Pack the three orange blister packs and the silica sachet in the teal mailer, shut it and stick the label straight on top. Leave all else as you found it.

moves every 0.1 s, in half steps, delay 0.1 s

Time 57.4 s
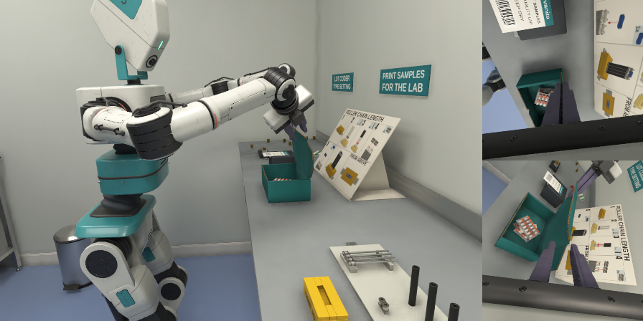C514 R549539474527568568587452514031e471511393 L552553546507597476600494504002e480503590

R540550455439530547500
R531542469447526535500
R518534502464518523500
R508526538483508511500
R502522551494502502500
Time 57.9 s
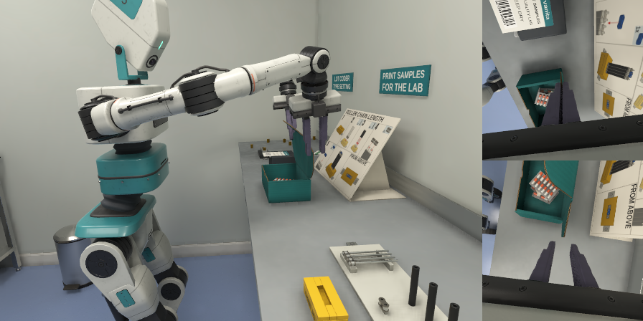C514 R556550467507596526599491505031e485501421 L552553546507597476600494504002e480503590

R501518547
R500512532
R499506513500500500500
hold
R500500500
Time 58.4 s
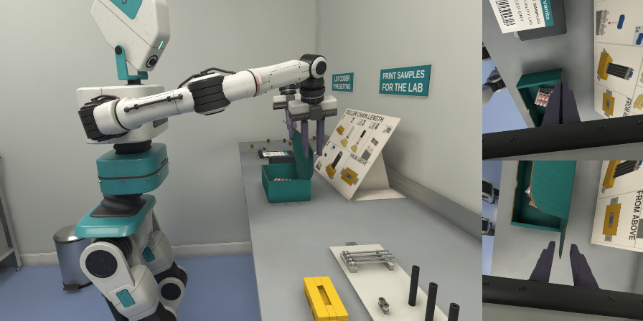C514 R556553475507597525600491505031e486501425 L552553546507597476600494504002e480503590

R500500500500500500494
hold
hold
R501500502500500500494
hold
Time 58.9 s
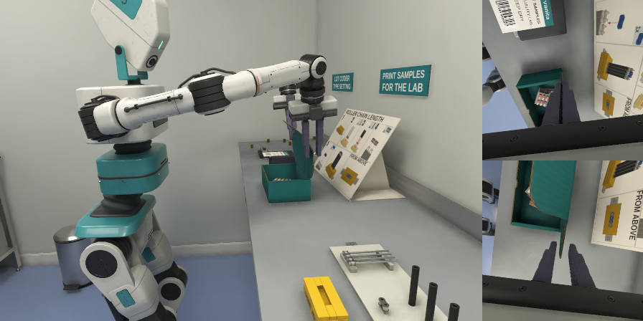C514 R557553475507597524600491505019e486501425 L552553546507597476600494504002e480503590

R500500500500500500494
hold
R500500500500500500496
hold
R500500500500500500497
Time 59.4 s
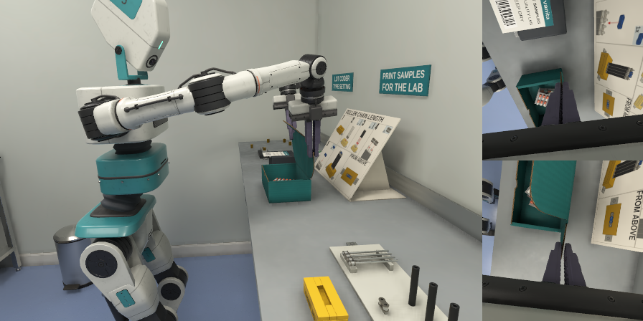C514 R557553475507597524600491505007e486501425 L552553546507597476600494504002e480503590

hold
hold
hold
R494500500502512499497 L496500500497488499500
R485500499502528499500 L491502499497470497500
R479500502504548500500 L483502496497452497500
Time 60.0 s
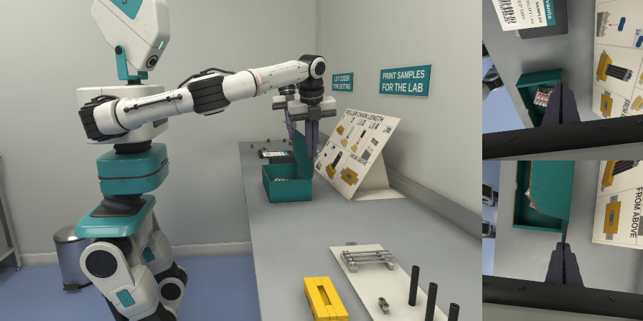C514 R556553475508597524600492498002e486501424 L552553546510597476599493511002e479503592

R476502505506562500504 L477502492496438500500
R475502507506570500500 L476502488494432500500e478490538
R475502512507572502500 L475502486494430500500
R476502516505572502500 L478502483494428502500
R479502519505572502500e494476502 L481502479493428503500
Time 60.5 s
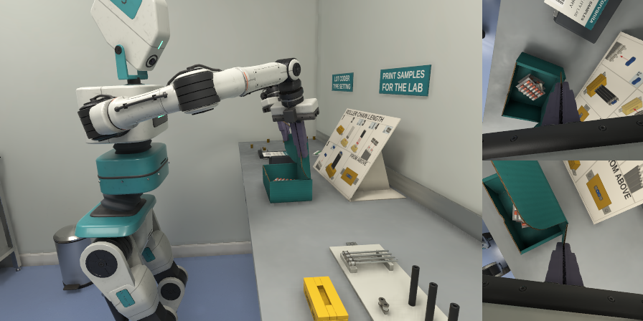C514 R549553477523595520581493441002e481500412 L546553543524595482575493565002e474502603

R483500522507572502500 L484502476492428501500
R483500524507572502500 L486502475494428500500e505480481
R485504527507574497500 L486504473492426497500
R484506530509576490500 L484506470491424488500
R479512523511562479500 L482512475491438478500
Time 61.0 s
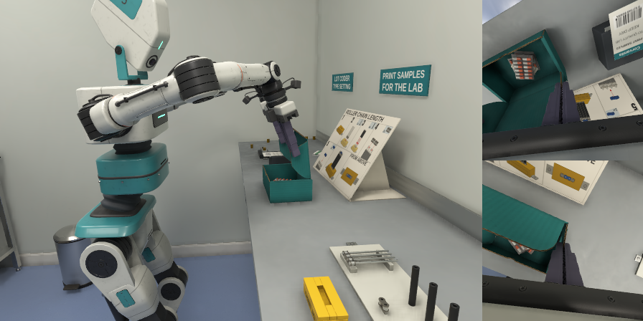C514 R545554484534594506524497403002e481494416 L542554537534594497516497599002e474498600

R475516512510538470500 L478518483493464471500
R474522504506516466500 L476522492496484463500
R475528501502504461500 L474528499499494460500e488508526
R476530499502500461500 L475530501501500459500e493516520
R477530496500498461500 L477530500502504461500e498522511
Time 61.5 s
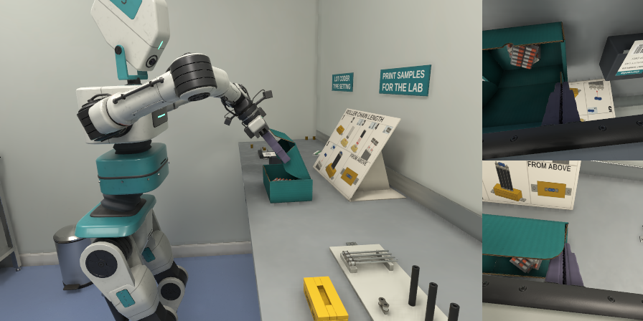C514 R537560486567575502501502400002e479493413 L535560534566575504492502600002e473499603

R481530496499496464500 L481530501503504464500
R488526496498496467500 L485528501504504466500
R492522497498498473500 L492522501504502473500
R495516498499500481500e511518517 L494516500502502482500
R498508501500500489500 L498510501501500491500
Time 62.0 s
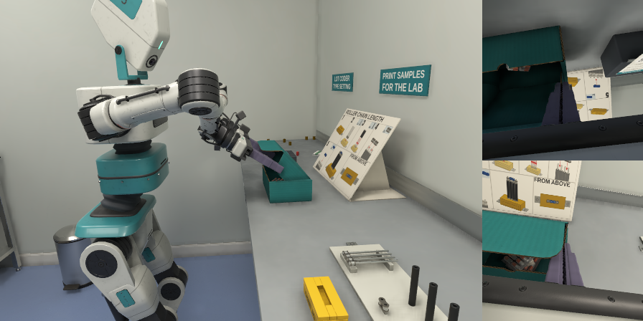C514 R534567485584554504504500400002e482500413 L531566534584554504495500600002e474506603

L498504501
R500500500500500500500 L500500500500500500500
L500500500
hold
R500500500500500500540
R500500500500500500540
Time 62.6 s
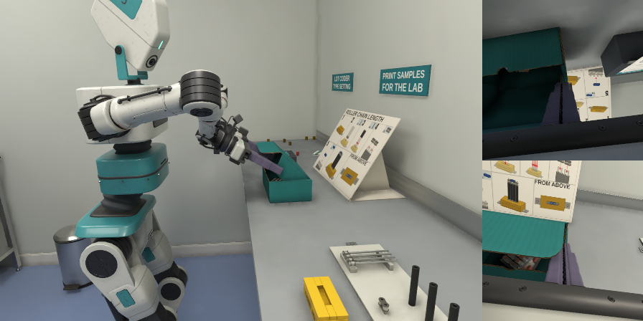C514 R533567485586551504505500400002e482501415 L531567534586552504496500600002e475508602

R500500500500500500540
R500500500500500500540
R500500500500500500530
hold
hold
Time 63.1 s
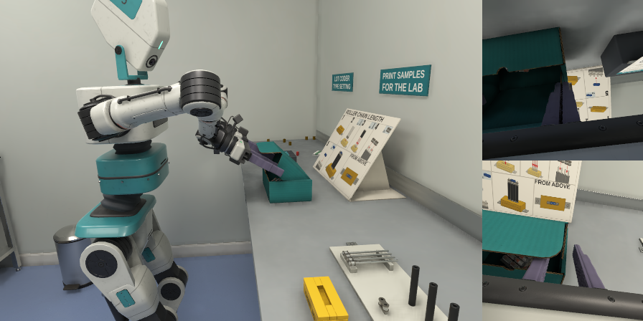C514 R533567485586551504505500400043e482501415 L531567534586552504496500600002e475507602

hold
hold
R487492501
R470480499
R460474490498504501500
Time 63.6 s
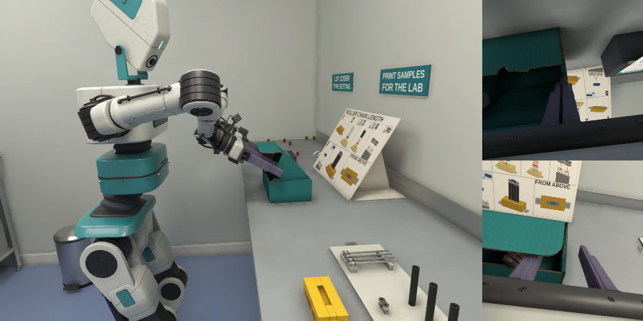C514 R531566485586551504505500400066e482501415 L531567534586552504496500600002e475507602

R462478478496508500500
R472482451489518500500e497482510
R484488418483530500500e497482510
R494482419489536504500
R502468437506538510500
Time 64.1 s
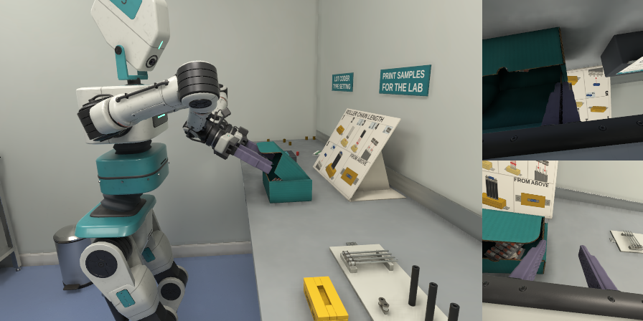C514 R523561472585551485488491401066e481496415 L531567534586552504495500600002e475507602

R512446474532538518500
R520426514559536525500
R523428549574538532500e481486473
R520444574578544536500e500492506
R513466596576550542500
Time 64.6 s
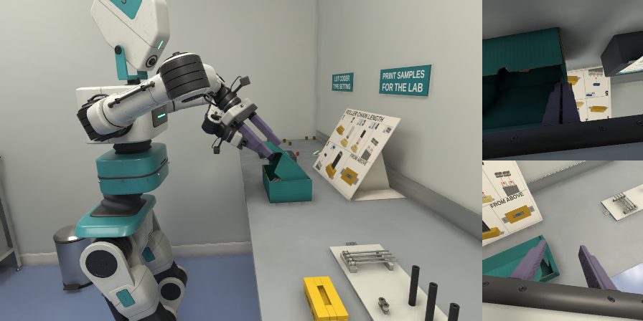C514 R528544473564576488452527417066e476492407 L531567534586552504495500600002e475507602

R505488609569556546500
R505500614562560551500
R505504614555560554500
R504510599545552549500
R505518580533542541500
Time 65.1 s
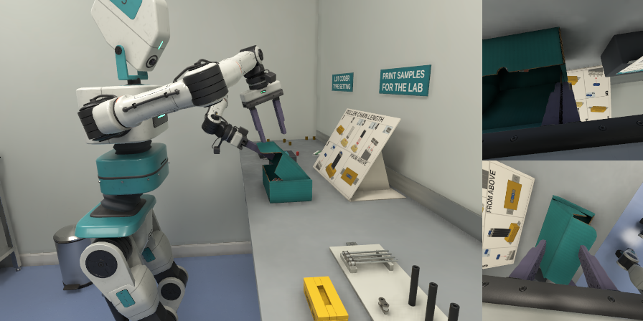C514 R529542503522596517406526476066e484496424 L531567534586552504495500600002e475507602

R506528549520528524500
R504538522510512509500
R501530504
hold
R499502498500500500500
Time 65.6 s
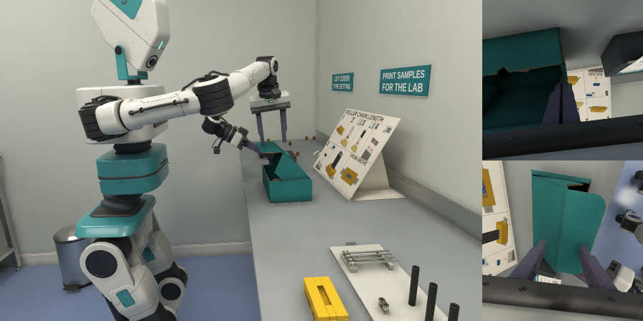C514 R530549512510596527401512495066e487503431 L531567534586552504495500600002e475507602

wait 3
L500502500500500500540
L500502500500500500540
L500500500498500501540
L500500500498500501540
L500500500500500500540
L500500500500500500540
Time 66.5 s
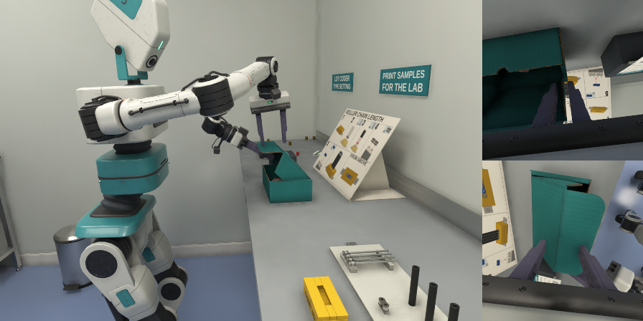C514 R530549512510596527401512496066e487503431 L531567534585552504495500600032e475508602

L502500499500500500533
hold
hold
hold
L494496500
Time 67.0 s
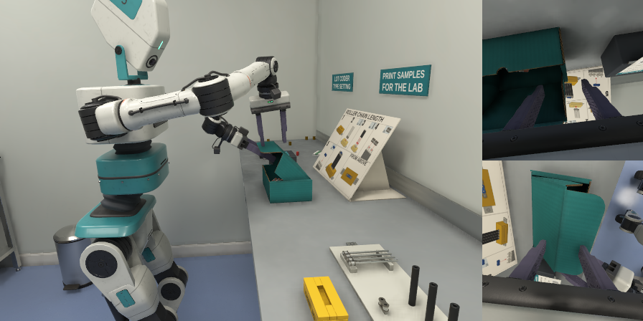C514 R530549512510596527401512496066e487503431 L531567534585552504495500600075e475508602

L478488500e499488498
L466478500
L460476507502496499500
L462480525506490500500
L472486556513478501500e502486493
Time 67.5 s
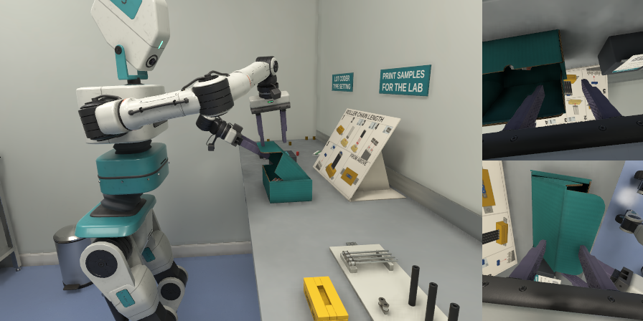C514 R530549512510596527401512496066e487503431 L525563534585552505494500600075e475505602

L487490582518470502500e497486499
L502494589515472505500e487490516
L525496582507480512500
L562502562493496522500
L595506541480510531500
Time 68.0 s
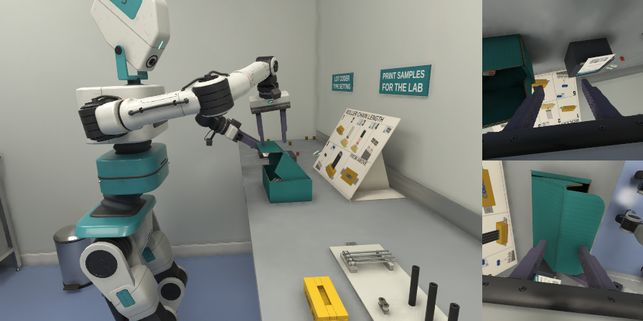C514 R530549512510596527401512496066e487503431 L523561554579554528474488596075e471502607

L611506528471516535500e451494555
L611504511467520536500
L597506480466522539500
L581512454466522539500
L563516424465522537500
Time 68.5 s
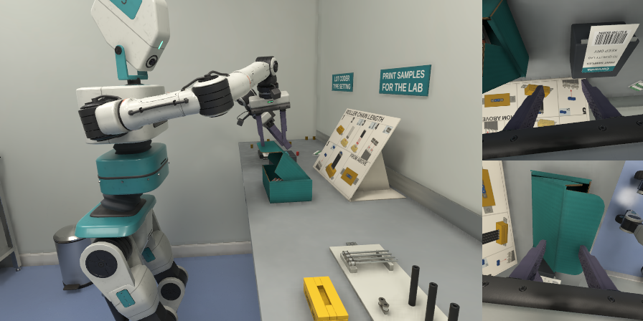C514 R530549512510596526401512496066e487503431 L550563559558581501489506599075e464502616

L545518395465522537500
L530520383469520536500
L521520387472518534500
L513516405478514528500
L510510430483510517500
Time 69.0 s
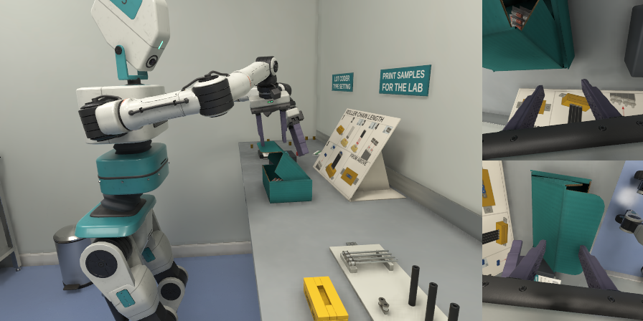C514 R530549512510596527401512496066e487503431 L562567533524591467500534594075e480510592

L506506459489506511500
L502504484
hold
hold
hold
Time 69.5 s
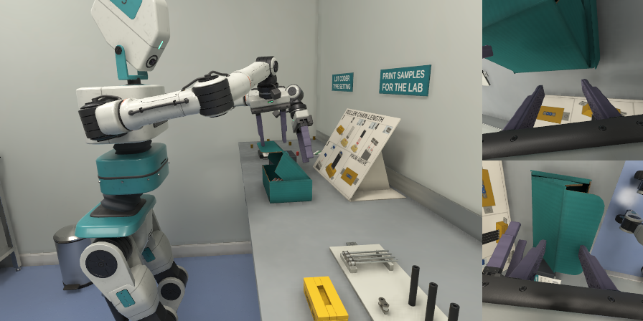C514 R530549512510596527401512496066e487503431 L563569523513590458501542591075e484513578

hold
L503500501
hold
hold
hold
L497516493
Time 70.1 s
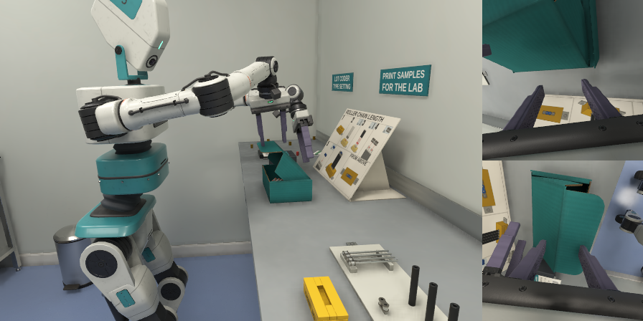C514 R530549512510596527401512496066e487503431 L563569523513590458501542591075e484513577

R500502500500500496500 L494534483
R497502499501500474500 L492544479500498500500e503514501
R493504498500500455500 L495544481
R489512500502500467500 L495538482
R491522499502498489500 L499530485
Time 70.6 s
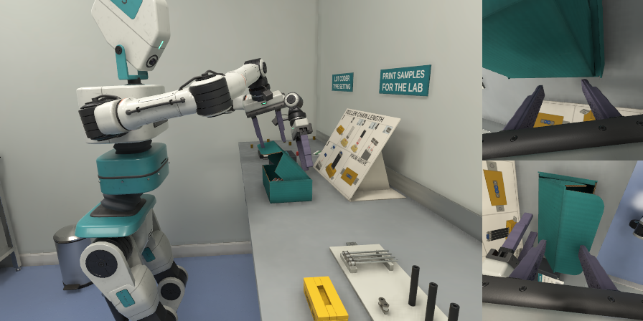C514 R529550512530591527406533496066e486503423 L561578519513590458500542591075e484517577

R498530501 L501516491
R502532499498500501500
R506528500
R513526499
R517524500
